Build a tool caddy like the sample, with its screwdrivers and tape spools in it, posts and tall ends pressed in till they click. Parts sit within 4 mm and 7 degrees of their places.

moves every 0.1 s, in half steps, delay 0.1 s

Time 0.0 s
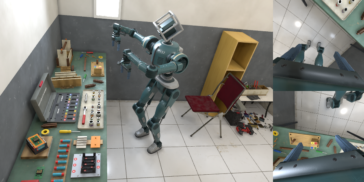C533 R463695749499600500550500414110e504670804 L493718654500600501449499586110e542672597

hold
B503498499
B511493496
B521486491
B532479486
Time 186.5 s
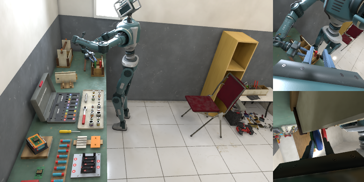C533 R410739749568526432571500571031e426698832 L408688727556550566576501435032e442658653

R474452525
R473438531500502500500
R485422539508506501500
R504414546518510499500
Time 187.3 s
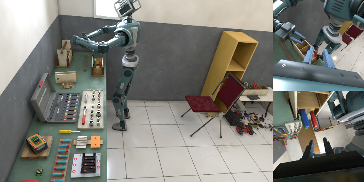C533 R411711767560538430578489561031e425682866 L408688727556550566576501435032e442657653

R538448542522510498500
R522460522514506498500
R510480508
R503492504502500500500
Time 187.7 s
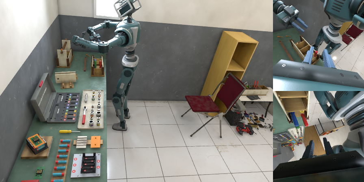C533 R418701774555547431583480553031e427673875 L408688727556550566576501435032e442658653

hold
hold
hold
B499502499
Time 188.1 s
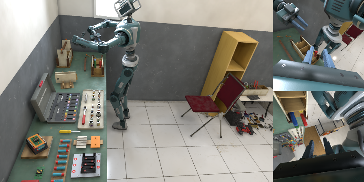C533 R418701775556548432582480553031e427673875 L408688727556550566576501435032e442657653

B498505499
B497509498
B495513498
B494517496
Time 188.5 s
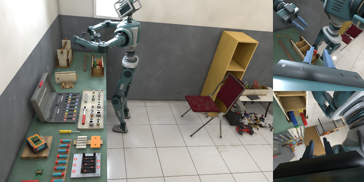C533 R418701772555547431583480553031e428673872 L408688724557550566576501434032e442657650

B493521496
B492524495
B490527495
B489529494
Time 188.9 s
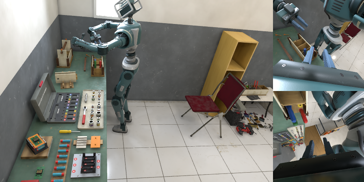C533 R420701762554547431583480551031e431673863 L410688715557550565575501433032e443657640

B489532493
B488534492
B488536492
B487537492
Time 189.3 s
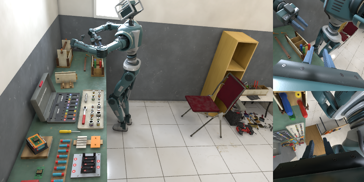C533 R423701750553547430584480550031e436673850 L411688702559550564573501432032e443657627

B486539492
B486540492
B486541492
B486540492
